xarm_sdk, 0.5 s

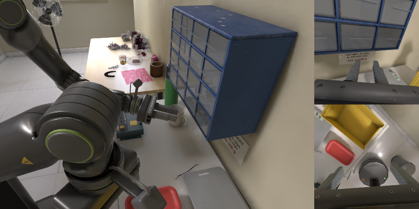R 597 69 1118, 0 0 -100, 0 -100 0, 110. L 524 451 1044, 92 36 -16, 37 -93 5, 30. Camera 739 -18 1454, -42 70 -58, 85 52 1
right.set_servo_cartesian([597.4, 68.6, 1117.8, 179.9, 0.1, 0.0])
right.set_gripper_position(850)
left.set_servo_cartesian([524.5, 450.5, 1044.0, 164.1, -80.5, 37.7])
left.set_gripper_position(230)

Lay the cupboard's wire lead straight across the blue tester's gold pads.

right.set_servo_cartesian([597.5, 68.8, 1117.7, 180.0, 0.0, 0.0])
left.set_servo_cartesian([535.1, 403.1, 904.2, 179.6, -52.8, 27.8])
